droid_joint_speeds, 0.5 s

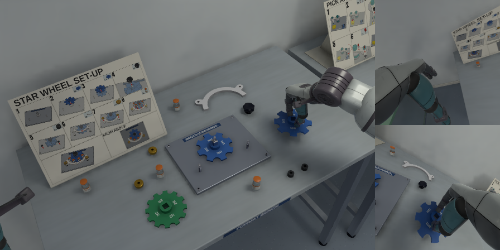R joints 144 100 -100 105 65 -70 42, 601 -732 69, 0 -1 -100, 83 -56 1, 15, tips 21 32 153, 23 80 155, 9 54 81. L joints 142 43 -76 102 75 -93 57, 777 144 315, 0 1 -100, -100 -1 0, 119, tips 22 14 152, 30 -130 154, 6 -130 154. Torso joints 289. Camera 267 107 946, 49 -49 -72, -75 -66 -6

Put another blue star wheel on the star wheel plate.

[-0.05, -0.25, 0.13, 0.01, 0.26, 0.05, -0.30, 1.00, 0.000, 0.000, 0.000, 0.000, 0.000, 0.000, 0.000, 0.002, -0.004, 0.00, 0.00, 0.00, 0.00, 0.00, 0.00, 0.00, 0.00, 0.000, 0.000, 0.000, 0.000, 0.000, 0.000, 0.000, 0.000, 0.000, 0.000]
